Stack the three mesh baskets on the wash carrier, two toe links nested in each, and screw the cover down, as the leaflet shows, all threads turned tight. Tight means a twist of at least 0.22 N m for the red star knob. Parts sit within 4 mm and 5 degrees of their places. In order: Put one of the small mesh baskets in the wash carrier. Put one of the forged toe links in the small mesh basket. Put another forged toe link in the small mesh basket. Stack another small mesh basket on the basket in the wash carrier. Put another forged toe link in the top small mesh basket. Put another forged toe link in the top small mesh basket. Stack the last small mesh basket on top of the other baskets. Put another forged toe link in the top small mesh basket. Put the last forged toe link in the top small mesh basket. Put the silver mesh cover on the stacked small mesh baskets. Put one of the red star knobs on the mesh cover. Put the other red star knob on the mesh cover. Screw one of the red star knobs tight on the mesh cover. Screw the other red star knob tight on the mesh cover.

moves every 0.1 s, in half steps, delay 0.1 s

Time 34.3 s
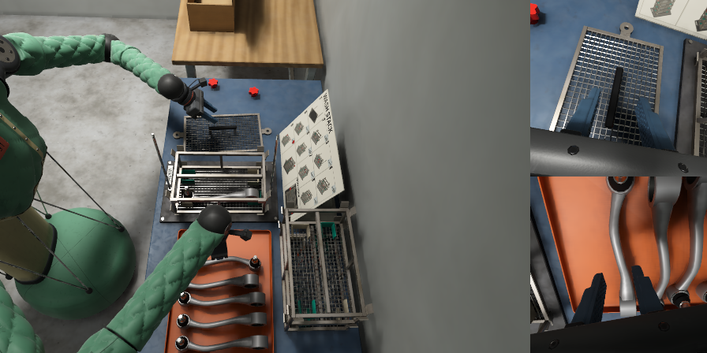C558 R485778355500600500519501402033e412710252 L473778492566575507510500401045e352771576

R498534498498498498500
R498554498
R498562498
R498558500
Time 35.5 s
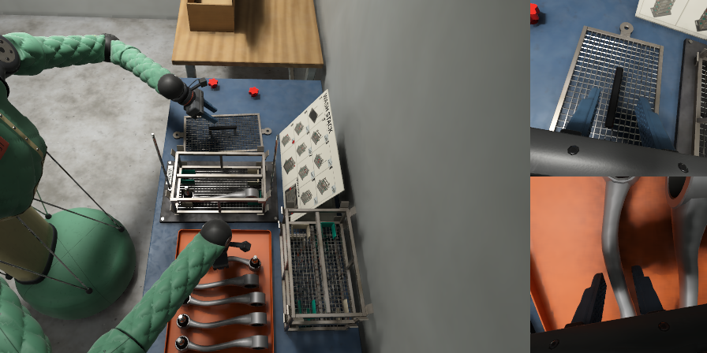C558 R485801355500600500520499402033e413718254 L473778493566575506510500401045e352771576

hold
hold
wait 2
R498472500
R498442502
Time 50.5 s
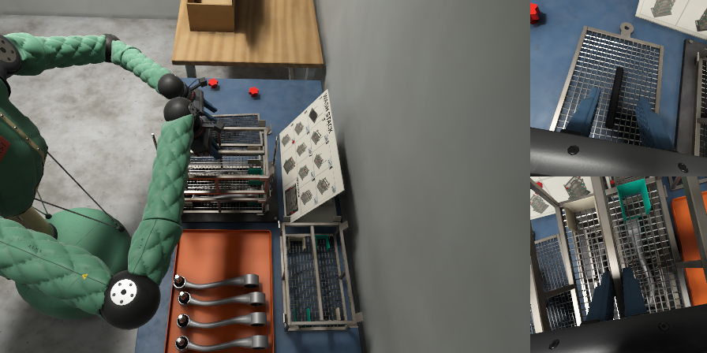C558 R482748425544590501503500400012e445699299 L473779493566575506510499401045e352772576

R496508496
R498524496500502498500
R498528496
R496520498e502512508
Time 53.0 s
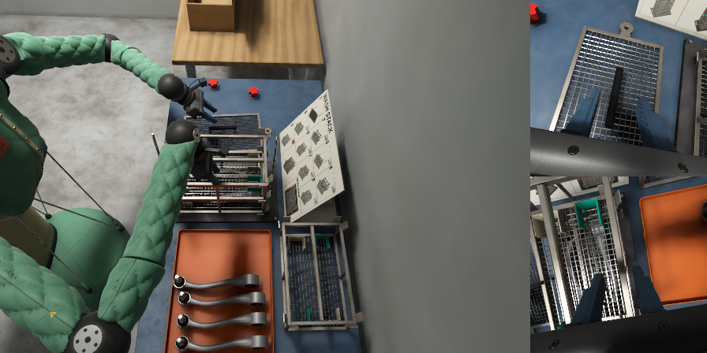C558 R482746397532595502507500400034e430698272 L473778493566575506510499401045e352771576

R498530402499496514500
R498538402499494514500
R498544406499494514500
R498550410497496514500
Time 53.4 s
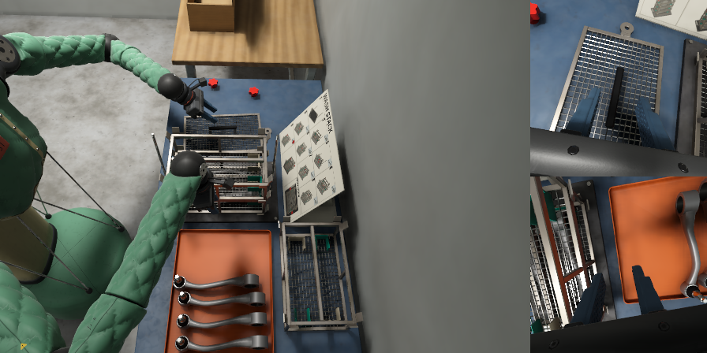C558 R482752378523597502511500401034e421701260 L472778493566574506510499401045e352771576

R496552410497496514500e459514460
R497550412497496514500
R499550412499496514500
R497550414499496512500
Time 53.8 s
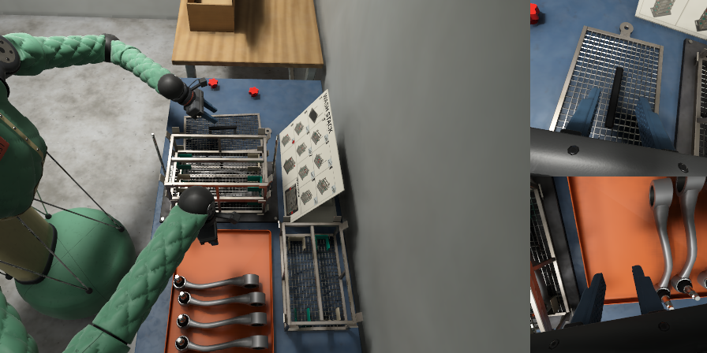C558 R482764358512599501514499401034e410704250 L473778493566575506510499401045e352772576

R497546420499496512500
R497544426497496512500
R498534440498496508500
R497522458498498506500
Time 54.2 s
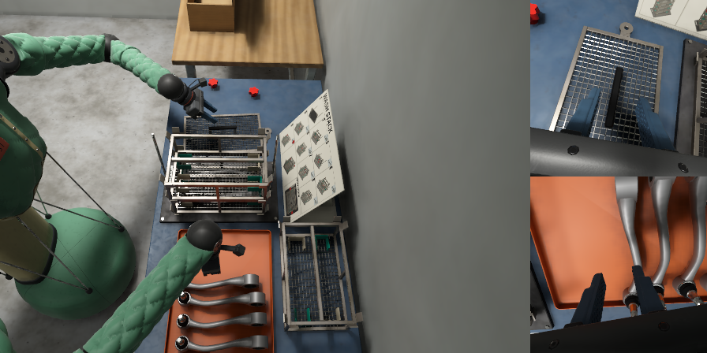C558 R482775341503600500517500402034e402708242 L473778492566574507510500401045e352772576

R497508480
R500500494
Re510496507
hold
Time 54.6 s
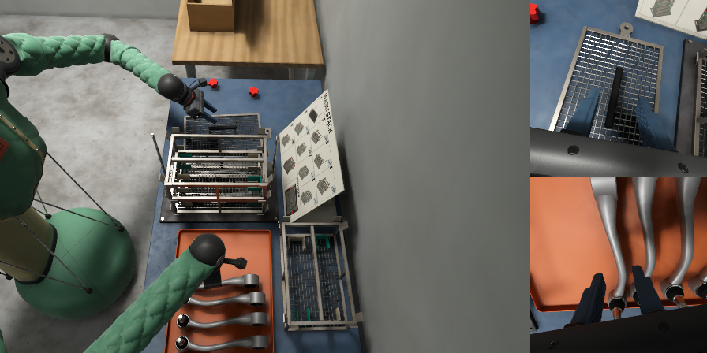C558 R482778335500600500518500402034e399709241 L473778492566575507510500401045e352772576

hold
hold
hold
R496496502
R496496504
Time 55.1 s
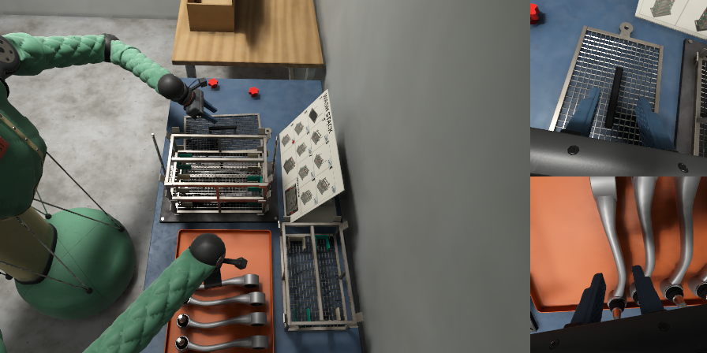C558 R482778335500600500518500402034e399708241 L473778492566575507510500401045e352771576

hold
hold
hold
R500522500
R500546500
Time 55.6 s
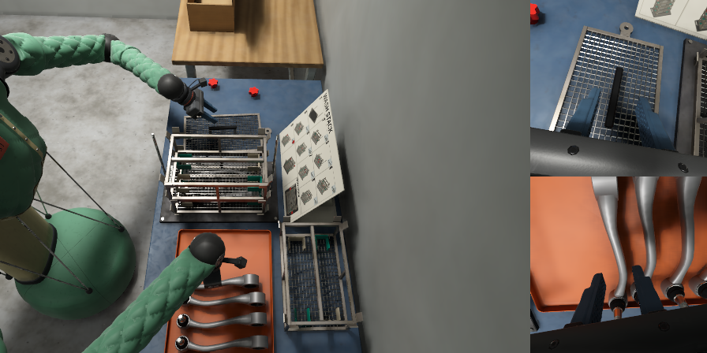C558 R482778335500600500518500402034e399708241 L473778492566575507510500401045e352771576

R500562502
R498562502502498500500
R498554500
R498546500
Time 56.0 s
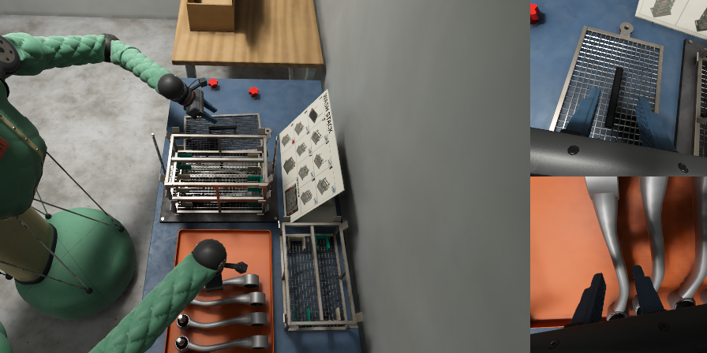C558 R482790336500600500519500402034e400712242 L473778492566575507510500401045e352771576

R498538502
R498532500e513510511
R498518500
hold
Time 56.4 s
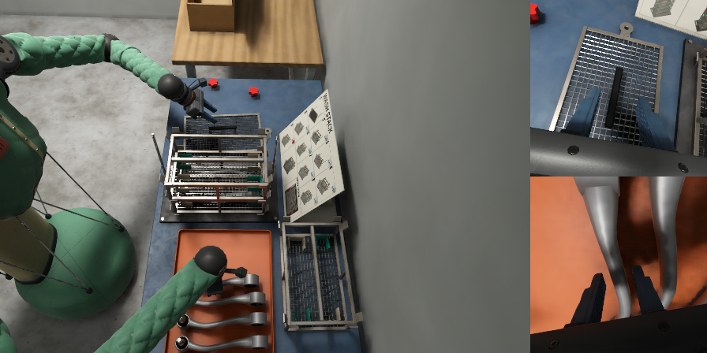C558 R482801335500600501519501402034e401716243 L473778492566575507510500401045e352771576

R498498500
R498498500500500500466
hold
hold
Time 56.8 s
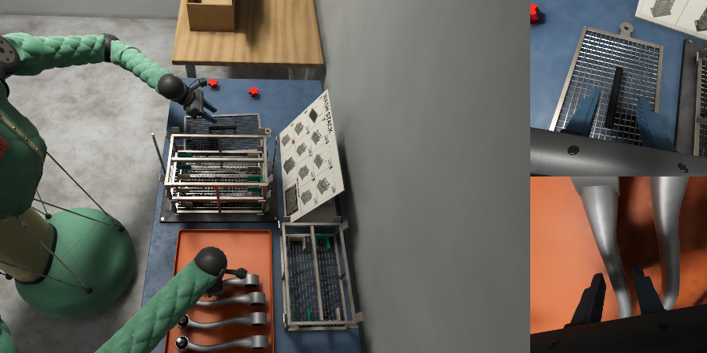C558 R482801335500600501519501402029e401716243 L473778492566575507510500401045e352771576

R498496500
hold
hold
R498472500
R498444502
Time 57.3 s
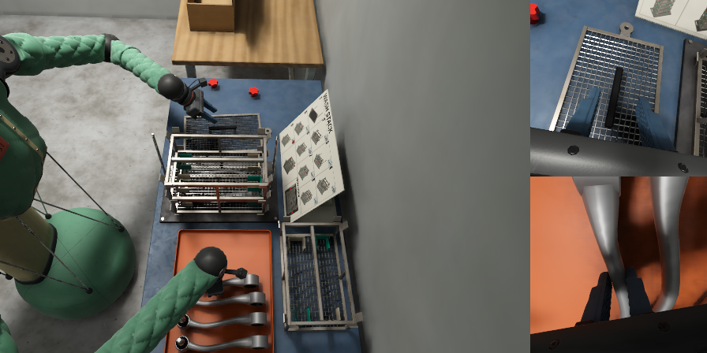C558 R482799335500600500519501402019e401715243 L473778492566575507510500401045e352771576

R498418508
R497402516
R498400534
R499406552e540472530
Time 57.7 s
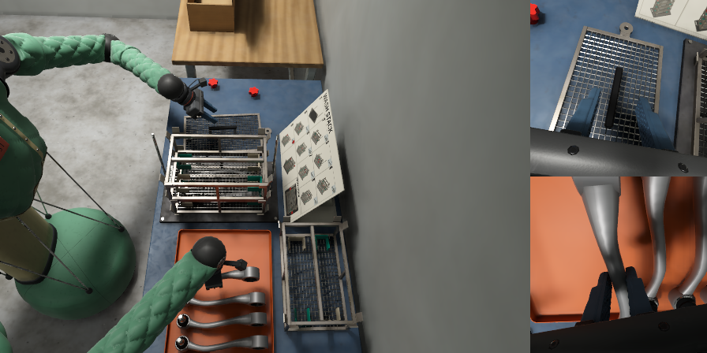C558 R482784337500600501519501402019e400711242 L473778492566574507510500401045e352771576

R498414570e550476539
R499418576e555478545
R497426576e553480545
R499422578
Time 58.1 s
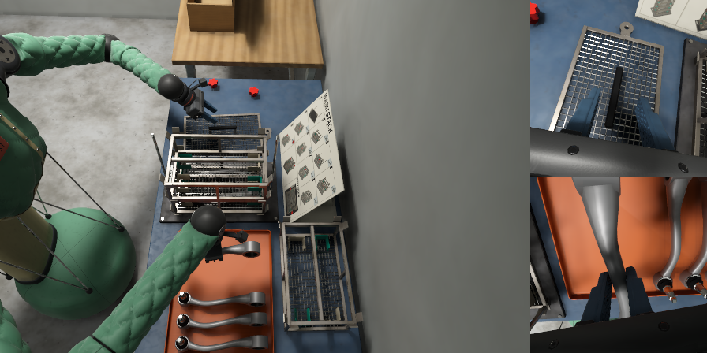C558 R482765354500600500519500402019e410704250 L473779492566575507510500401045e352771576

R497422578
R497426576
R497426576
R497428580
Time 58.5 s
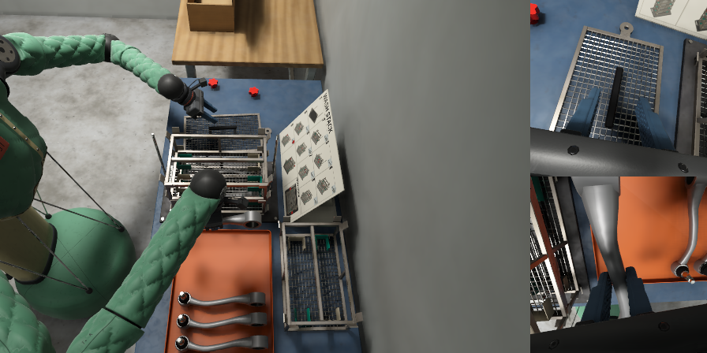C558 R482751369500600500519500402019e418700257 L473778492566575507510500401045e352771576

R497434586e556470571
R498444590
R498460594
R496474598
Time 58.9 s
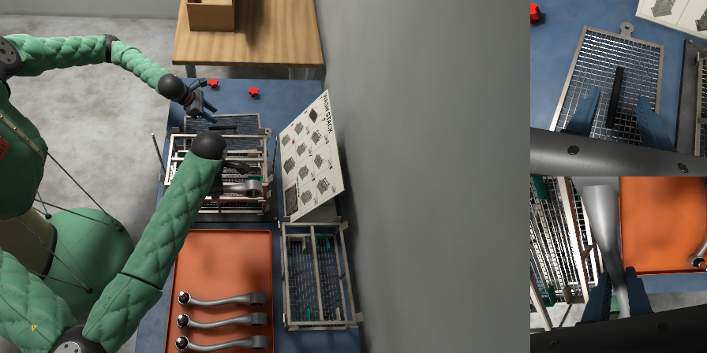C558 R481739388500600500519500402019e429694271 L473778493566575507510500401045e352772576

R496488596
R497496586500500498500
R498506562
R496510540
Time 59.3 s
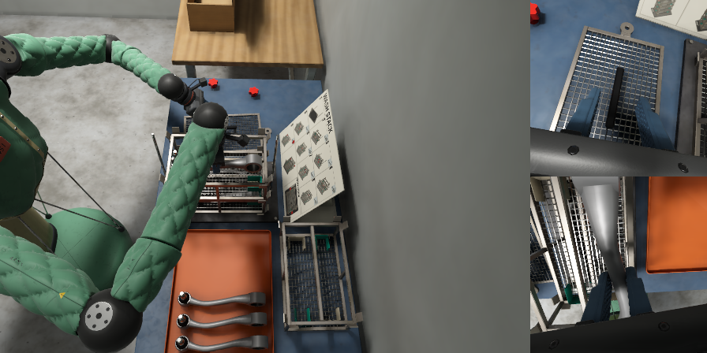C558 R481738408500600500519500402019e439692287 L473779493566575506510499401045e352772576

R497506516
hold
hold
R498494498
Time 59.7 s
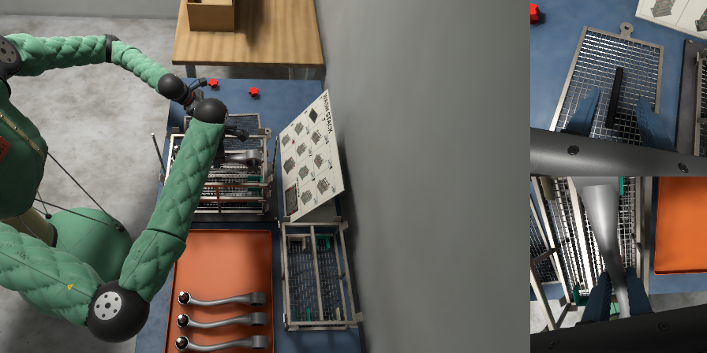C558 R481740412500600500519500402019e441693292 L473778493566575506510499401045e352772576

hold
hold
R498496496
hold
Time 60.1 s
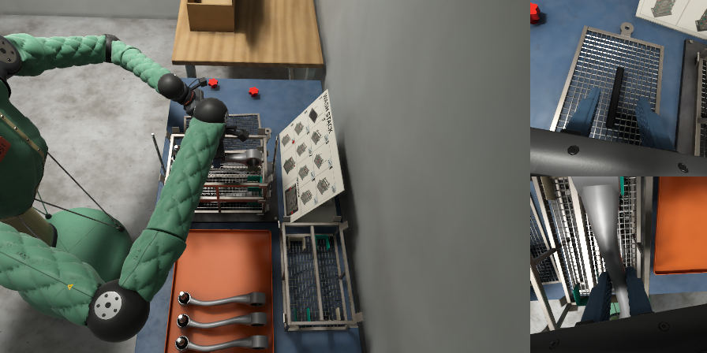C558 R481740412500600500519500402019e442693292 L473779493566575506510499401045e352772576

hold
R498494496
hold
hold
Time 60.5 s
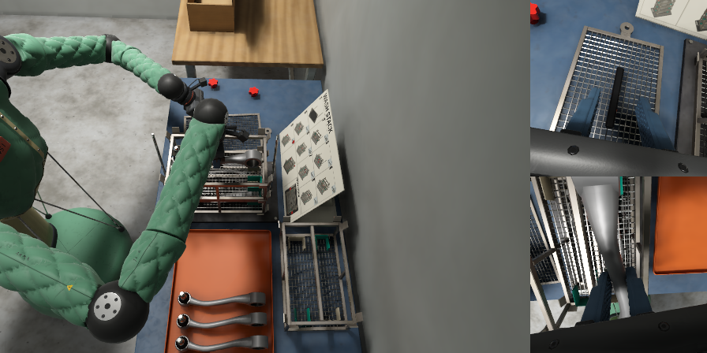C558 R481740412500600500519500402019e441693292 L473778493566575506510499401045e352772576

R498516498500500502500
R498540498
R498560498502500502500
R498568498
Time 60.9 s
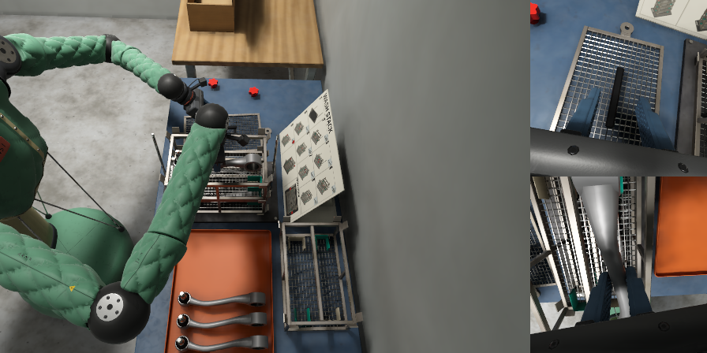C558 R481746412500600500519500402019e441696292 L473779493566575506510499401045e352772576

R498572496
R496568498
R496550498
R496538498
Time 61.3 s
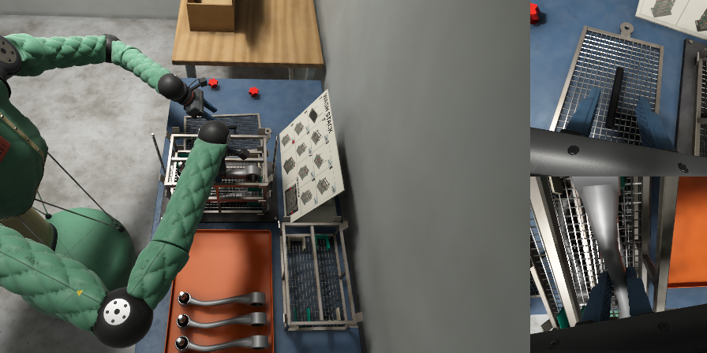C558 R481762412499600501519501402019e441704291 L473779493566575506510499401045e352772576

R498528498
R498524498
R498520498
R498520498
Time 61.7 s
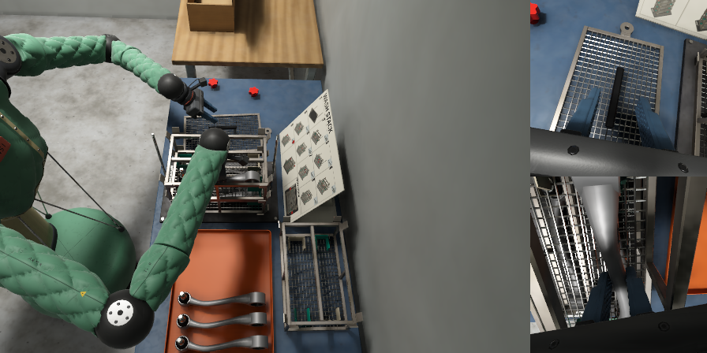C558 R481769412499600501519501402019e441709292 L473779493566575506510499401045e352772576

R498512498e505506512
hold
hold
R498496498500500500510
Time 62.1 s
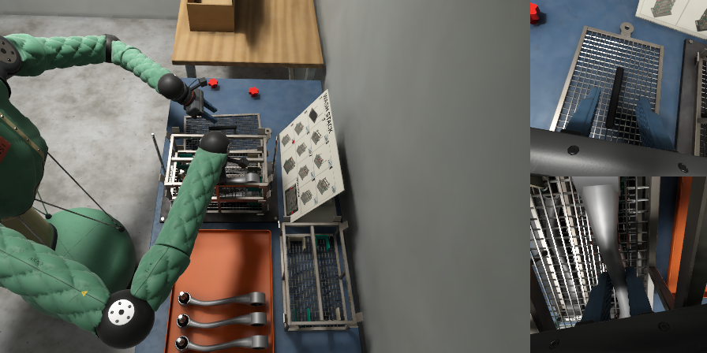C558 R481772412499600500519501402019e441709292 L473779493566575506510499401045e352772576

R500496498500500500508
hold
hold
R498494498
